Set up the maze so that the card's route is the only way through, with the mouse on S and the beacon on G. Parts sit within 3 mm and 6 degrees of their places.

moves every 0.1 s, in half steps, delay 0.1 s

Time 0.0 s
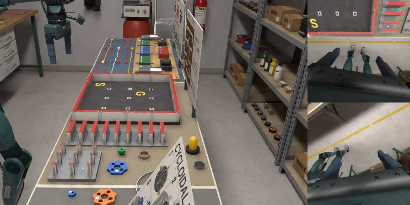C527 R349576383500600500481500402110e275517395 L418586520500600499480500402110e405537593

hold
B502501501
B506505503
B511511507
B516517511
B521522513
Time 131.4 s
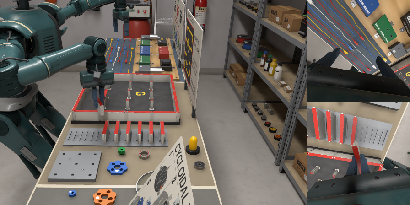C527 R456621493502600497412500452011e406575438 L457601679501600500559500420110e390571701

R509500559500466500500
R509500559499466498500
R509500559499466498500
R508500557499466498500
R508500557499466498500
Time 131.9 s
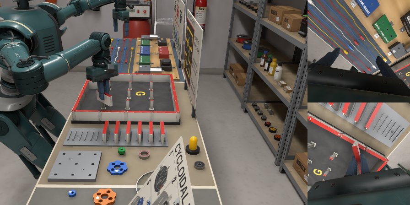C527 R459621510503600497433500426011e420576446 L457601679500600500559500420110e390571701

R508500557499468498500
R509500559499468498500
R509500559499466498500e545492541
R509500559499466498500
R509498559499466498500
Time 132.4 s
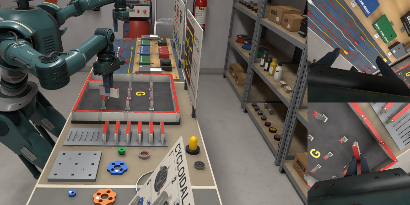C527 R461621526506600497460500408011e433576456 L457601679500600500559500420110e390571700

R508500557499466498500
R510500556501466497500
R509500559501466497500
R509502559499466498500
R509504559499466498500
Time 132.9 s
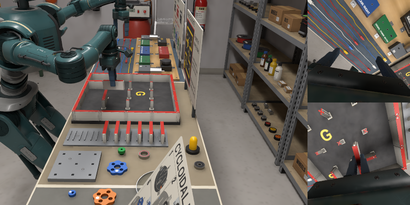C527 R464622542508600499492500400011e443576469 L457601679501600500559500420110e390571700

R509508552501474497500
R506512540
R503512525
R500510513
R501506504500500500500
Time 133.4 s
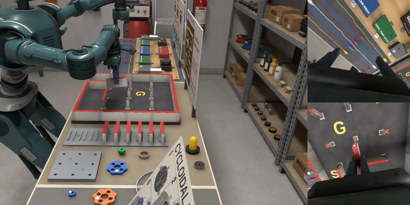C527 R465624551509600501503500400011e447577477 L457601679500600500559500420110e390571700

R500504500
hold
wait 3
R502502499
R502506499
R501510497
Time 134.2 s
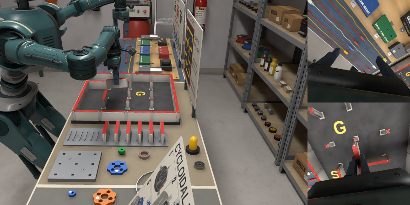C527 R465625551509600500503500400011e447578477 L457601679501600500559500420110e390571700

R499512498
R498510501
R496506501
R496506501500500504500
R500506500499500509500
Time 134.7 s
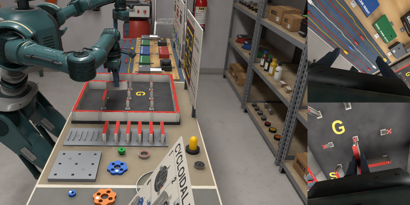C527 R465628551509600500503500400011e447579477 L457601679501600500559500420110e390571700

R502508499500500511500
R502508499502500510500
R502508499500500506500
R503510501
R503512501
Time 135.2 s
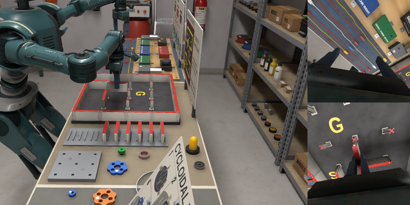C527 R465630551501600500503500400011e447581478 L457601679501600500559500420110e390571700

R500512500
R500510500
R500510500
R500510500
R500510500
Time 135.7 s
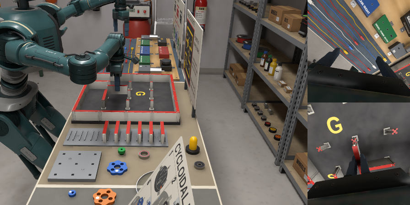C527 R465633551501600500503500400011e447582478 L457601679501600500559500420110e390571700

R500510500
R500512500
R500512500
R500510500
R500510500
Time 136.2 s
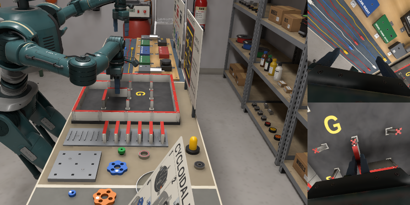C527 R465636551501600500503500400011e447584478 L457601679501600500559500420110e390571700

R500510500
R500508500
hold
hold
R499502498500500500518
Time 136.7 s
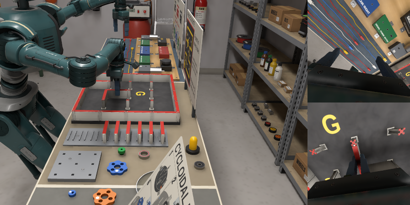C527 R465638551501600500503500400011e447584478 L457601679501600500559500420110e390571700

hold
hold
hold
R500490500
R500470500
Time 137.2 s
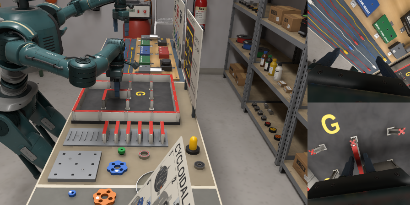C527 R465637551500600500503500400029e447584478 L457601679500600500559500420110e390571700

R501454497500502500500
R500450489500508500500
R499458475500518500500
R499474458500526500500
R499488445500534500500
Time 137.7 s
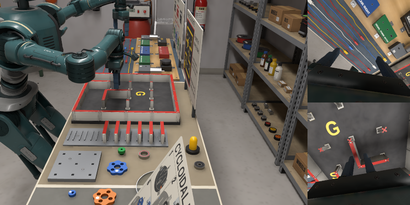C527 R465626545501600500491500400029e445579473 L457601679501600500559499420110e390571700

R499494441501536502500
R499498441501536502500
R499500441498536501500
R498502443498536501500
R497500441500536500500
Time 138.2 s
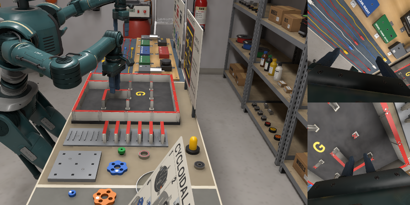C527 R465626529500600500457500410029e436579460 L457601679501600500559499420110e390571700

R498500439500536500500
R499500441500536500500e459490458
R499500441500536500500
R497500441500534500500
R497500439498536501500
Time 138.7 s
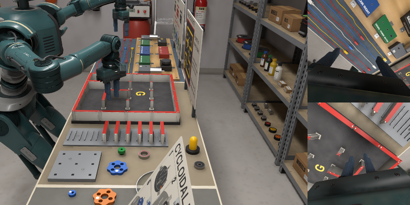C527 R464626513501600500429501429029e424578449 L457601679501600500559499420110e390571700

R499500441498536501500
R499500441500536500500
R499500441500536500500
R499500441500536500500
R500500442500534500500
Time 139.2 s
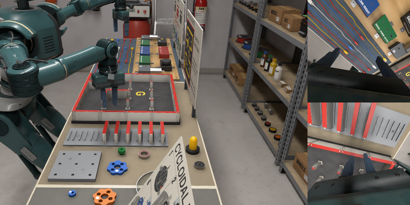C527 R464625496501600500409501457029e412577441 L457601679501600500559499420110e390571700

R499500441500536500500
R499500441500536500500
R498502439500536500500
R497508441500536500500
R498514449500528500500
